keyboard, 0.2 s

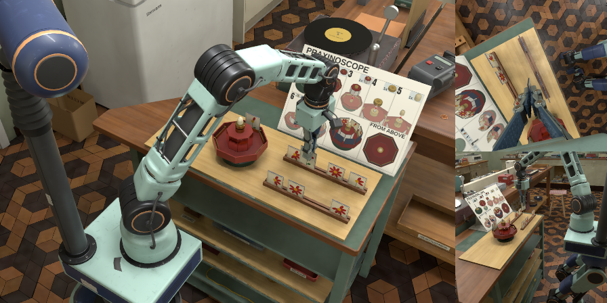R 233 1011 1031, 1 100 0, -68 1 -73, 2. Base. Camera 1996, 0 70 71, 100 0 0

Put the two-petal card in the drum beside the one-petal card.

> a23 r13 w36 e7 x2
